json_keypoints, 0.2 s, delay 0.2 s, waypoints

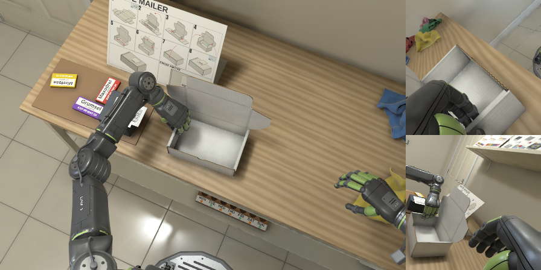R 457 -269 1084, 8 53 -84, 53 69 48, 50, tips 15 14 124, 21 79 125, 4 79 125, -13 79 122, -27 82 109. L 542 262 870, 0 -4 -100, 17 98 -4, 4, tips 16 -39 124, 21 -59 125, 4 -56 125, -12 -54 121, -28 -55 109. Base. Camera 117 -10 2058, 34 14 -93, 37 -93 0
{"right": {"points": [448.1, -332.3, 1184.8, 438.5, -292.9, 1066.5, 476.1, -244.1, 1100.6], "thumb": [15.3, 14.1, 124.3], "index": [21.0, 79.5, 125.3], "middle": [4.0, 79.4, 125.2], "ring": [-12.5, 79.5, 121.7], "little": [-27.5, 82.0, 109.2]}, "left": {"points": [542.1, 266.3, 990.0, 544.5, 273.5, 869.6, 540.4, 249.7, 870.5], "thumb": [16.2, -38.7, 123.8], "index": [20.8, -59.4, 124.9], "middle": [4.2, -56.4, 125.4], "ring": [-12.2, -53.8, 121.4], "little": [-27.9, -55.0, 108.8]}, "base": [0.0, 0.0, 0.000]}

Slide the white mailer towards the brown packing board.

{"right": {"points": [448.7, -332.1, 1184.5, 439.2, -293.0, 1066.2, 476.1, -244.6, 1099.6], "thumb": [15.4, 14.1, 124.3], "index": [20.9, 79.5, 125.3], "ring": [-12.5, 79.7, 121.8], "little": [-27.4, 82.1, 109.1]}, "left": {"points": [542.1, 266.9, 990.0, 544.1, 271.6, 869.6, 540.7, 251.9, 870.5], "thumb": [17.0, -57.1, 116.6], "index": [20.0, -50.4, 121.3], "middle": [4.6, -48.9, 121.8], "ring": [-11.9, -51.8, 120.6], "little": [-27.7, -55.8, 108.8]}, "base": [0.1, -0.1, 0.000]}
